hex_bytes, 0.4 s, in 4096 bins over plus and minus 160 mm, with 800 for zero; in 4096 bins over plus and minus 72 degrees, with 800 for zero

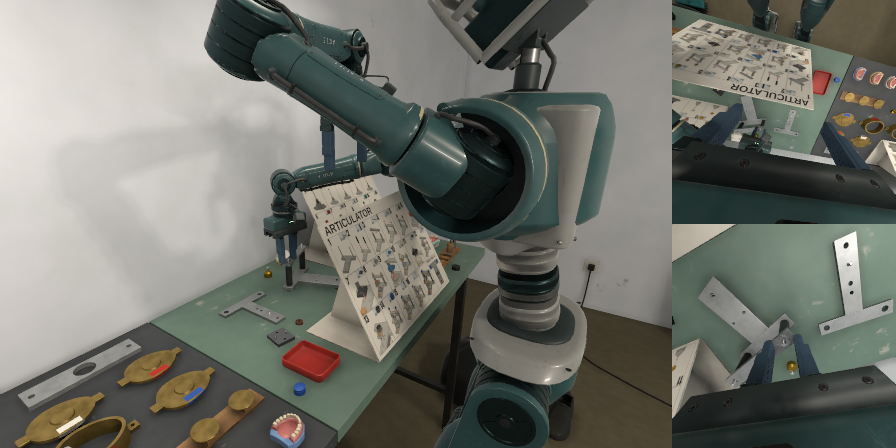R -137 410 939, 1 100 0, -69 1 -72, 28. L 21 119 764, 1 100 0, -57 0 -82, 110. Base. Camera 510, 0 32 95, 100 1 0

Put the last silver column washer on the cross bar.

7F557D56780F802A92C87800800800800800800000800800800
